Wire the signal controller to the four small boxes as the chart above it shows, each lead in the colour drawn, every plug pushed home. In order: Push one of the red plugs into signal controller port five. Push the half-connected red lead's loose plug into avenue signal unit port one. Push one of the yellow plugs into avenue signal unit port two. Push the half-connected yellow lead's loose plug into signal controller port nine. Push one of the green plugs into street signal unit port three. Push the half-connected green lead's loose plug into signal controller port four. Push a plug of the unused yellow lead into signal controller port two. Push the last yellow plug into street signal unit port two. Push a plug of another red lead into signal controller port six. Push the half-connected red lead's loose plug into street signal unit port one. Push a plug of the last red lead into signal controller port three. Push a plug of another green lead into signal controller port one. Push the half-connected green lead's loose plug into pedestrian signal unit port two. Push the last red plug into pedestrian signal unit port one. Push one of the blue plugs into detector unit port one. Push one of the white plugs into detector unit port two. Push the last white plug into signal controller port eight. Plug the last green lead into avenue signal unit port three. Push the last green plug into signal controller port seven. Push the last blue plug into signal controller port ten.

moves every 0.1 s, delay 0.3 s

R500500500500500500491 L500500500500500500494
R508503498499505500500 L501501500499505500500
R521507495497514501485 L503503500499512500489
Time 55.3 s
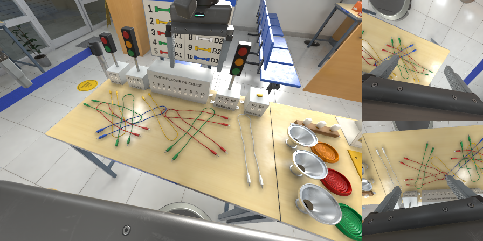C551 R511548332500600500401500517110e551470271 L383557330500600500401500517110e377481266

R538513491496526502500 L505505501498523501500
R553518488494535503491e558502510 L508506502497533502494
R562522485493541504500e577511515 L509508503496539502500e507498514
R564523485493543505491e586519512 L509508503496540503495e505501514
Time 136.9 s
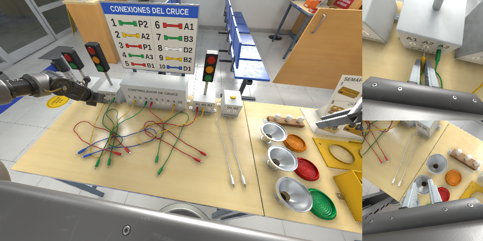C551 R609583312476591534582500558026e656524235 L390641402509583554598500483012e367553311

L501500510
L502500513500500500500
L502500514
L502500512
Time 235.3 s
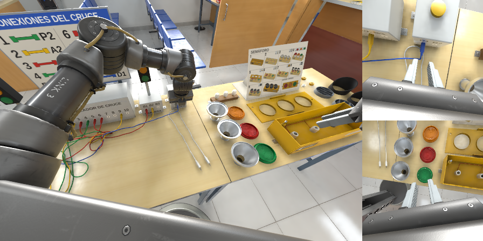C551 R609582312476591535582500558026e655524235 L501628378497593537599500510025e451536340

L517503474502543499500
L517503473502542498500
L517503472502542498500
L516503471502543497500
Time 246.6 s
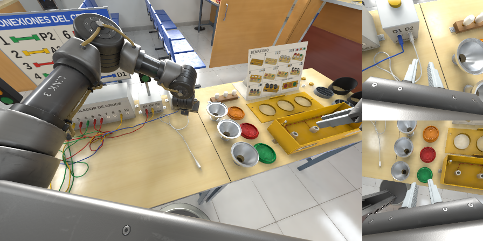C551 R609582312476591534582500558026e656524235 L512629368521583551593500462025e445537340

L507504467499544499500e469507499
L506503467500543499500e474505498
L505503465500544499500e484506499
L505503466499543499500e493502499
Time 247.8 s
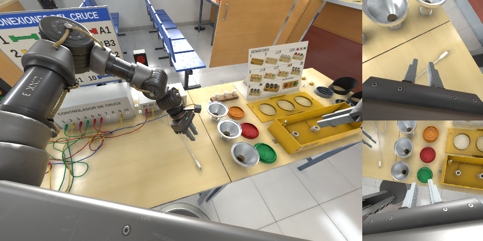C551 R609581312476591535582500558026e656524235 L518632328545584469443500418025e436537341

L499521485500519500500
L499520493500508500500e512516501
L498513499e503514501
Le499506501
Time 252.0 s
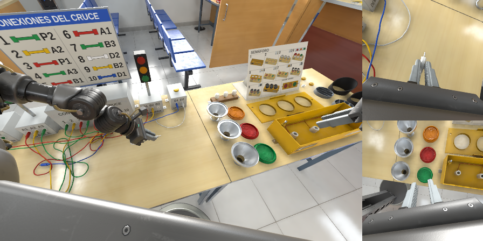C551 R609582312476591535582500558026e656524235 L466634335548583528550499414012e375549319

L443500523501456501500
L443500523501456501500e505495503
L443499522500457501500e510492510
L444501522500458501500e514493515
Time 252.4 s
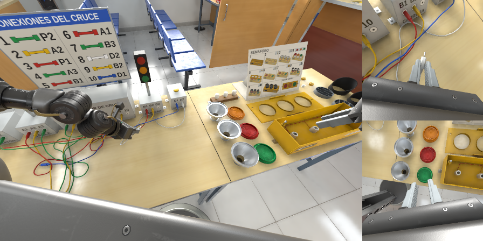C551 R609582312476591534582500558026e656524235 L443633345524583550591499458012e368548312

L450507525500463501500e513498514
L459515527500472502500e511504511
L474519524500484502500
L487517518500494501500
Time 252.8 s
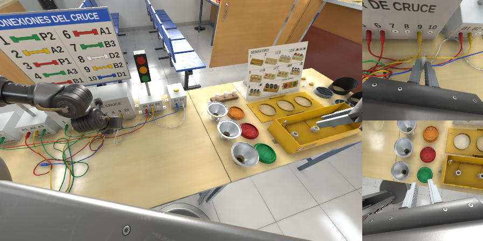C551 R609582312476591535582500558026e656524235 L421634354494583555599499513012e371546315

L496510510
L499503504500500500500
L501500500
hold
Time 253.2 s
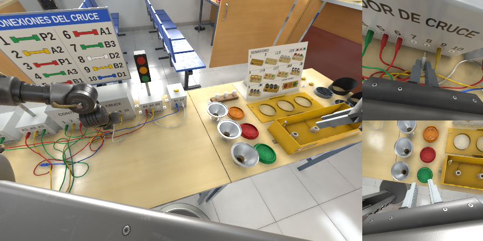C551 R609582312476591534582500558026e656524235 L414640361484583554596500528012e372550316

hold
L499501505500499500500
L498501510
L498501511
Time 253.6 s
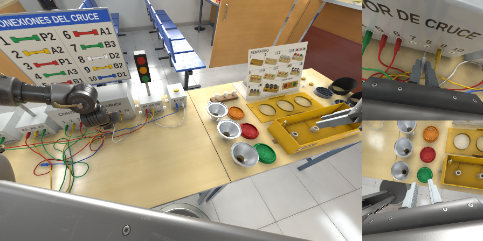C551 R609582312476591534582500558026e656524235 L414641362484583554596500528012e372550316

L498500509
L498500509
L497499511
L497500513
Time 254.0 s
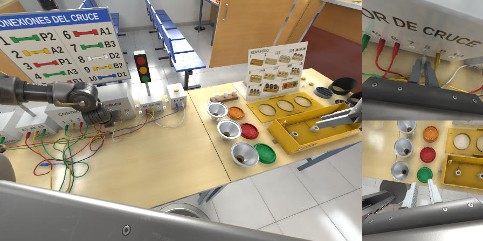C551 R609582312476591534582500558026e656524235 L414641365484583553596500529012e373550317

L496500514
R500500501 L497500512
hold
hold
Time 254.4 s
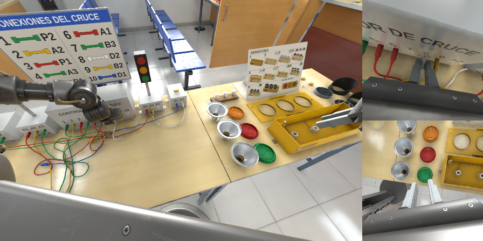C551 R609582312476591535582500558026e655524236 L413641369484584552596500528012e372550317

hold
L500500502
L501500498
hold
R500500500 L501500497
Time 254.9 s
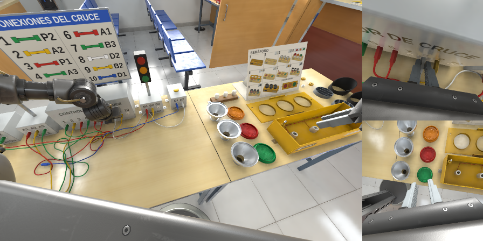C551 R609582312476591535582500558026e656524235 L413641369484584553596500529012e372550317

hold
hold
L501499498499500500513
hold
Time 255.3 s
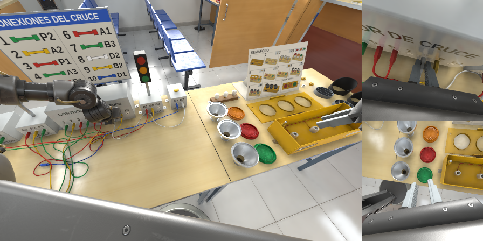C551 R609582312476591534582500558026e656524235 L413641369484583554596500529012e372550316

hold
hold
hold
hold
L501488494
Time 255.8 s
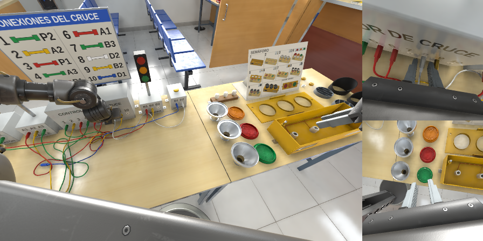C551 R609582312476591535582500558026e656524235 L413641368484583553596500529025e372550317

L504475486500499500500e501483499
L508468472500493499500e512474509
L509470462499485499500e530465522
L503480468498473500500e554456535
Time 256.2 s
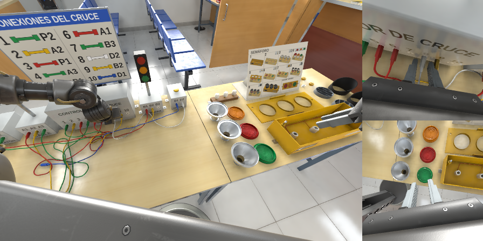C551 R609582312476591534582500558026e656524235 L413638367484583553596500529025e372547316

L496490480498462501500e568453538
L492497486498455500500e563465530
L492499486498454500500e551475520
L492499484498454499500e536484512
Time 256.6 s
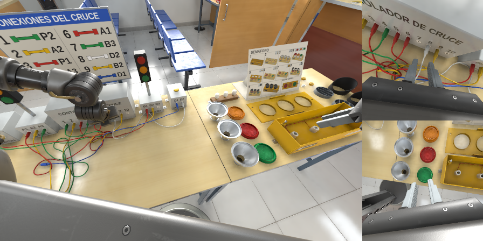C551 R609582312476591535582500558026e656524235 L415628355472584547585499552025e390532327

L494499484499455499500e523492508
L496499484499455498500e508499503
L497499485499456498500e502501501
L498499485499456498500e501496499
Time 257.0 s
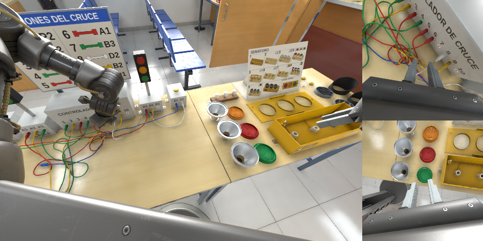C551 R609582312476591534582500558026e656524235 L412627349452585520538499593025e405525332

L499499485500456498500e497497498
L500499486501456498500e488503496
L500499485501455498500e479507493
R499500500 L499499484501456498500e473508490
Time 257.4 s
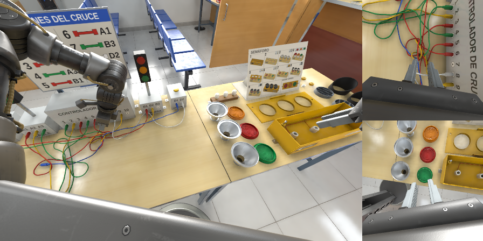C551 R609582312476591534582500558026e656524235 L411627342452587488477500597025e405524332

L498499481501457499500e467508486
L495497469501462499500e458506478
L492496458501469499500
L491495461501480499500
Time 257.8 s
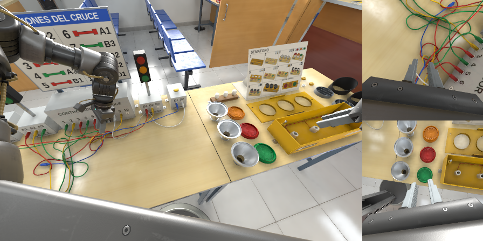C551 R609582312476591534582500558026e656524235 L411626336469588465424500565025e395527328

L493497471500489500500
L497498486500496500500
hold
L500500500
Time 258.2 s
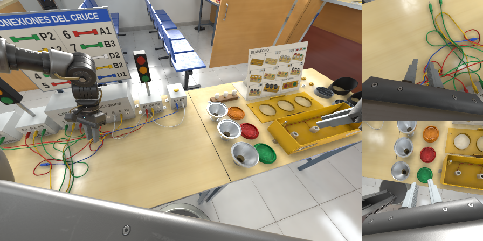C551 R609582312476591535582500558026e656524235 L408625322486589457405500532025e379529318

hold
L499500499
hold
hold
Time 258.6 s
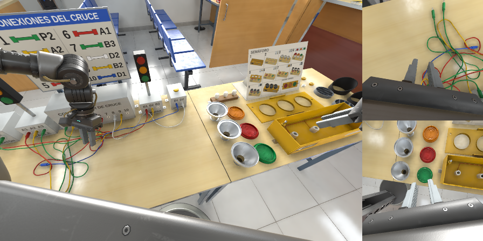C551 R608582312476591534582500558026e655524235 L407625320486589457405500530025e377529317

B500500508
B500500522
B500500540
R497499501 L497501499 B500500554
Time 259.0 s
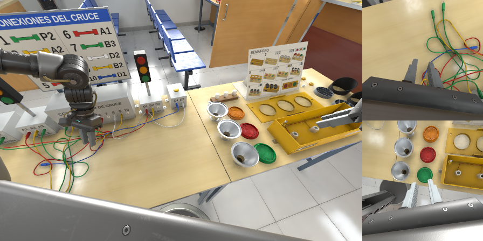C551 R609582312476591534582500558026e656524236 L407625320486589457405500530025e377529317

B500500566
L498500500500499500500 B500500572
R500500500 B500500574
R500500500 B500500572
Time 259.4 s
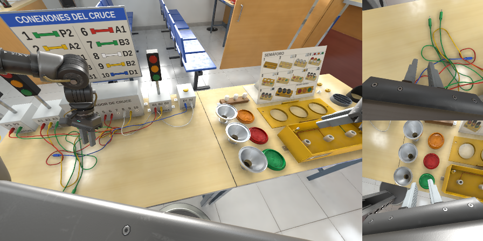C551 R608582312476591535582500558026e655524239 L407625319486589457405500530025e374529314

L500500499 B500500565
B500500554
L501500500 B500500540
R502500499 B500500525
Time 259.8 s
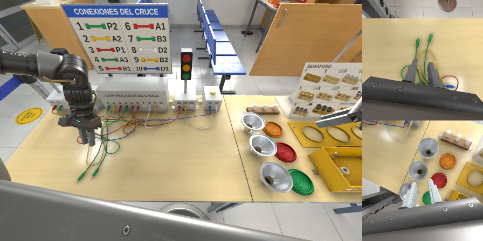C551 R608582313476591534582500558026e655524239 L407625319487589457404500529025e375529314

hold
R503500498 L502499501500501500500
hold
R500500499
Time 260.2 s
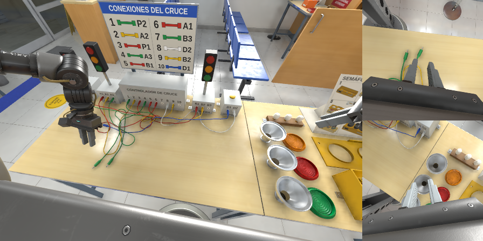C551 R608582313476591534582500558026e656524235 L407625319487589457404500529025e377529317

hold
hold
hold
hold
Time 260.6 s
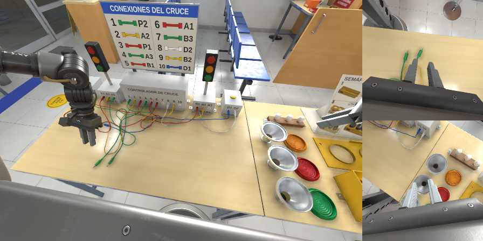C551 R609582312476591534582500558026e656524235 L407625320486589457405500530025e377529317

L504511500500505500500
L507523499500509500500
L509533499500514500500
L510536500500515500500
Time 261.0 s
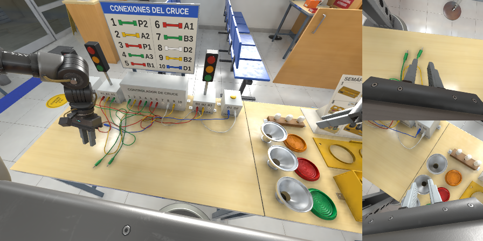C551 R609582312476591534582500558026e656524235 L407625320486589457405500530025e378529318

L509532500500513500500
L507522500500509500500
L504511500501505500500
hold
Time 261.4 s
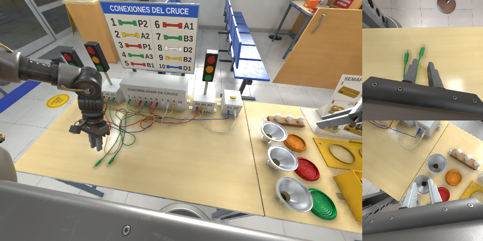C551 R609582312476591534582500558026e656524235 L411638319478589460412500548025e386537326

hold
hold
hold
hold
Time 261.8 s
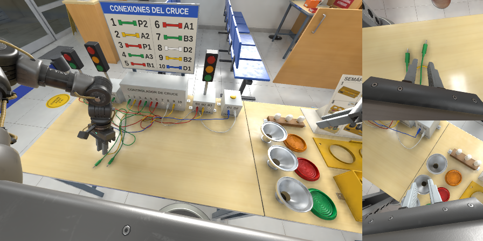C551 R609582312476591534582500558026e656524235 L412642320475589462415499553025e388539328

L499500500
hold
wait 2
L495503492e495500497
L490508484e490504494
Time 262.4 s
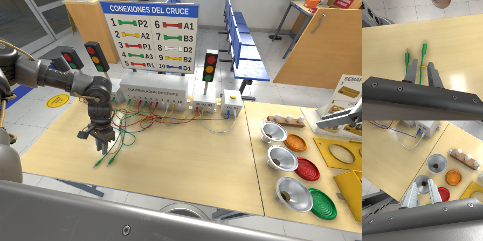C551 R609582312476591534582500558026e656524235 L412642320476589462415500553025e388539327

L487515478e485511492
L487519479500501500500e484522491
L491519486e488522494
L496516494e496516498
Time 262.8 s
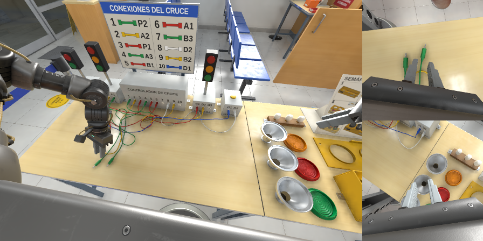C551 R609582312476591534582500558026e656524235 L409645315476589462415499553025e384541326

L499509499
hold
hold
L500500500500500500475
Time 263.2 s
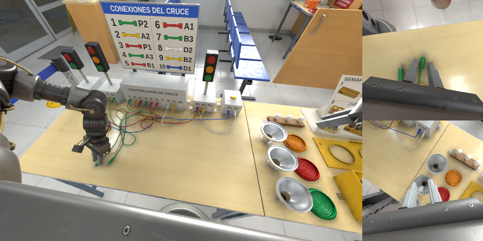C551 R609582312476591534582500558026e656524235 L406652311475589462416499554025e382548324

hold
hold
hold
hold
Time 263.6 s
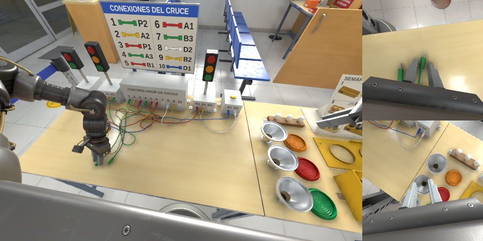C551 R609582312476591535582500558026e656524235 L406652311475589462416499554015e382548324

hold
hold
L500498500
L500487500
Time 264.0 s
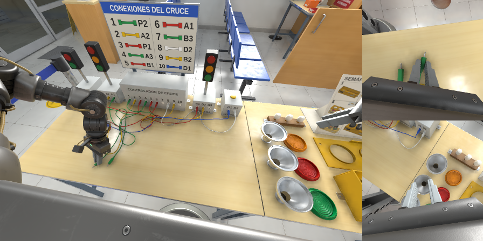C551 R609582312476591534582500558026e656524235 L406652311475589462416499554012e382548324

L502475501500501500500
L512466505500507500500
L524466510499515500500
L541477518499526500500e554480531
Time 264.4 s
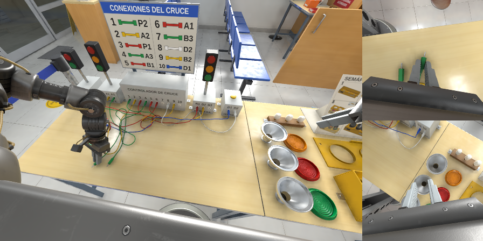C551 R609582312476591534582500558026e656524235 L406647311475589462416499554012e381545323

L554489525499534500500e576486538
L562497528500538500500e594485536
L563498528500538500500e592487526
L563497528500539500500e588490516
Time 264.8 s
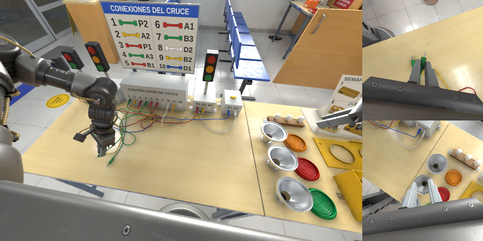C551 R609582312476591535582500558026e656524235 L421637317464589472438500578012e400537333

L563497527500539500500e584489506
L564498529500539499500e582485497
L564497530501539499500e573487491
L565497529501538500500e562494489
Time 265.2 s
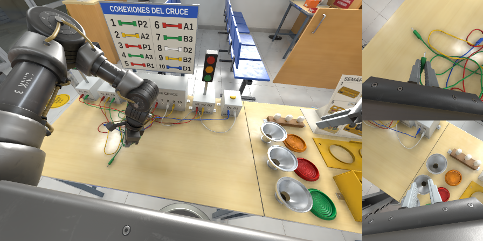C551 R609582312476591534582500558026e656524235 L447637328454589494487500599012e436533340

L566497528500539500500e556495486
L566498528500539500500
L565498528501539499500
L567498528501539499500e531502488
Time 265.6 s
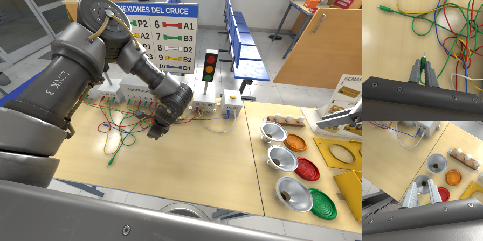C551 R608582312476591534582500558026e655524235 L473635340457589518540501591012e463529335

L567497528500539499500e522507492
L567497528500539499500e513512497
L567497528501539499500e508516500
L568498527501539499500e504523503
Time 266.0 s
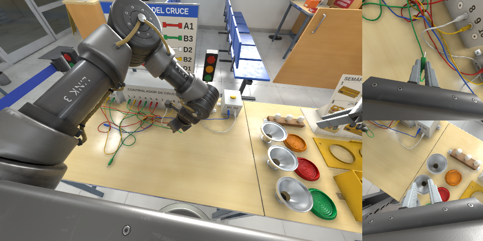C551 R608582312476591535582500558026e655524235 L501634350473589537582501557012e478529330

L567499527500537499500e501527504
L555506529500530499500e501528503
L541514530501523498500e501531503
L523518526501513498500e500527502
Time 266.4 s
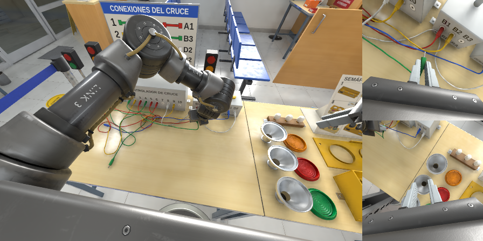C551 R609582312476591535582500558026e656524235 L529634360496589545600502506012e482538330

L509517520e502521501
L501510511e500510500
Le499504501
hold
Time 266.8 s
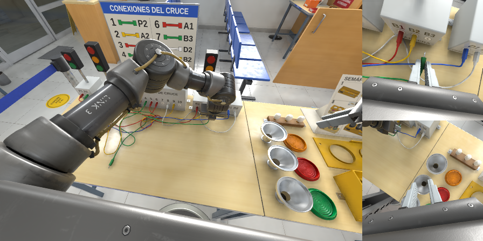C551 R609582312476591534582500558026e656524235 L541640370507589546599501484012e483549330

L498499501500500500500
hold
hold
L500500500
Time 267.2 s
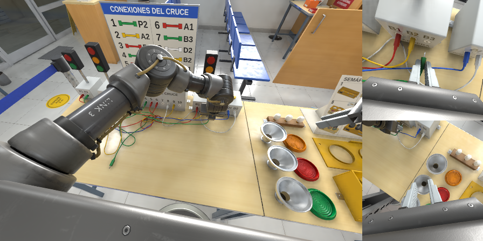C551 R609583312476591535582500558026e656524235 L541641371507589546599500485012e483550330

hold
hold
hold
hold
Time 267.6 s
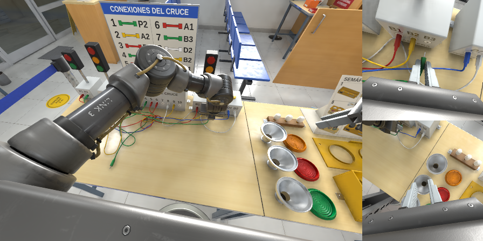C551 R609583312476591534582500558026e656524235 L541641371507589546599500485012e483550330

Re499500500 L501500509500501500500e499507500
L503501518e499513500
L502501518
L502501512
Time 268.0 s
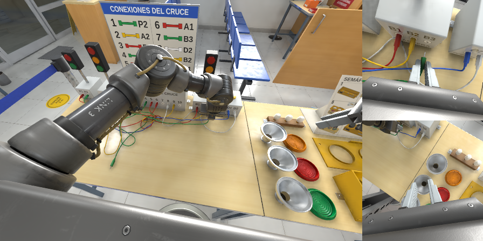C551 R609582312476591534582500558026e656524235 L541641372507589546599500484012e483550330

L502500510
L502499510
L502500513
L502500515
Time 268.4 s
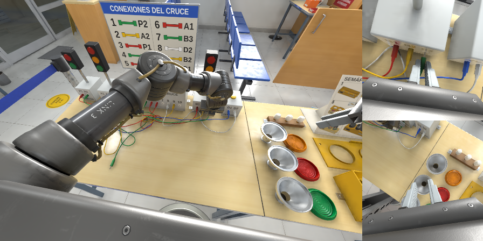C551 R609582312476591534582500558026e656524235 L542641378507589546599500484012e484554330

L502500512
hold
hold
L500500502
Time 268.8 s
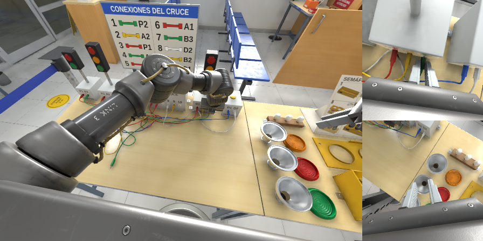C551 R609582312476591535582500558026e656524236 L543641381507589544599500484012e486555329

L499500498
L499500497
hold
hold
L500499497499500500513
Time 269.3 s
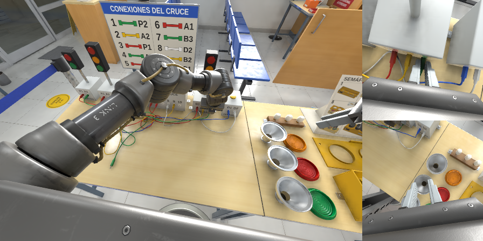C551 R608582312476591534582500558026e655524235 L542641380507589546599500484012e484554329

hold
hold
hold
hold
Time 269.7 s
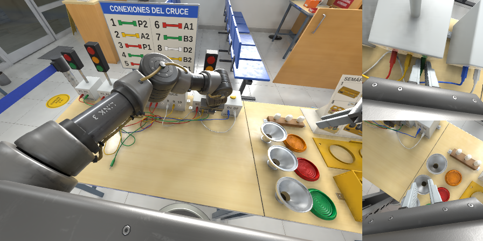C551 R608582312476591534582500558026e655524235 L542641380508589546599500484012e484554329

hold
hold
hold
L499489495
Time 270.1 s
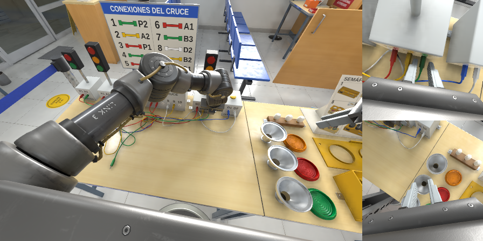C551 R609582312476591535582500558026e656524235 L542641380508589545599500484025e485554329

L497477488
L491469475501497500500
L482470463500491500500
L467480464500479500500e489481504
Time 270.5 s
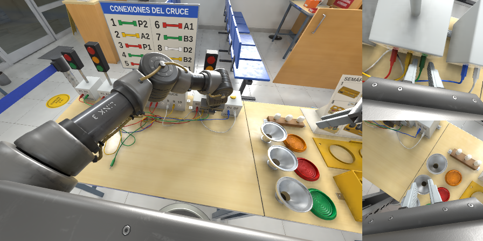C551 R609582312476591534582500558026e655524235 L542638379508589545599500483025e483550330

L452492472501467501500e499479498
L443502478501460501500e506476494
L442503480501458501500e508474492
L442503480501457501500e507476492
